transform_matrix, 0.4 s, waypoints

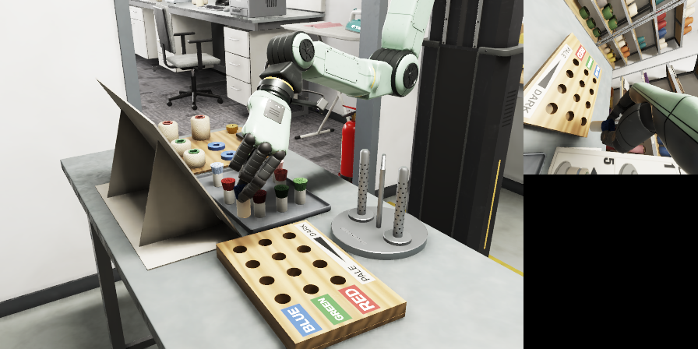R 697 95 137, 43 -26 -86, 55 84 2, 8, tips 20 37 148, 21 75 150, 8 54 76, -14 52 68. Camera 1148 751 504, -55 -74 -40, -79 61 -2
matrix: -0.721 0.546 0.428 0.697 0.479 0.838 -0.263 0.095 -0.502 0.015 -0.865 0.137; gripper: 0.008; thumb: 0.020 0.037 0.148; index: 0.021 0.075 0.150; middle: 0.008 0.054 0.076; ring: -0.014 0.052 0.068

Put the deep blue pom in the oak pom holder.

matrix: -0.728 0.523 0.443 0.728 0.464 0.852 -0.242 0.160 -0.504 0.029 -0.863 0.101; gripper: 0.000; thumb: 0.021 0.046 0.146; index: 0.023 0.065 0.147; middle: 0.008 0.054 0.077
